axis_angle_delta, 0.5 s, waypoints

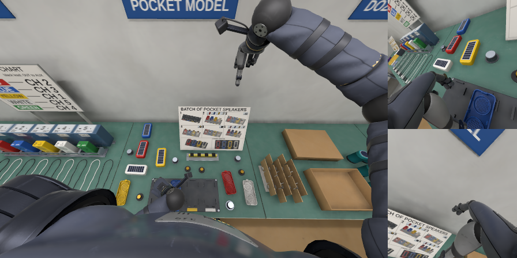R 607 -62 521, 0 0 -100, 100 0 0, 96, tips 15 -12 123, 23 106 124, 6 106 125, -10 40 66, -21 39 60. L 230 181 81, -1 0 -100, -44 -90 0, 82, tips 15 2 125, 24 -95 126, 6 -95 125, -10 -41 65, -22 -39 59. Base. Camera 121 14 801, 57 11 -81, 20 -98 0

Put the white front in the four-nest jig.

right position: 0.0 0.0 0.0; thumb: 0.0 0.0 0.0; index: 0.0 0.0 0.0; middle: 0.0 0.0 0.0; ring: 0.0 0.0 0.1; little: 0.0 -0.1 0.0
left position: -0.3 3.7 0.8; rotation: 0.00 0.00 -1.00 33.9; gripper: 8.2; thumb: 0.1 -0.1 0.0; index: 0.0 0.0 0.0; middle: 0.0 0.0 0.0; ring: 0.0 0.0 0.1; little: 0.0 0.0 0.0
base: 0.0 0.0 0.0
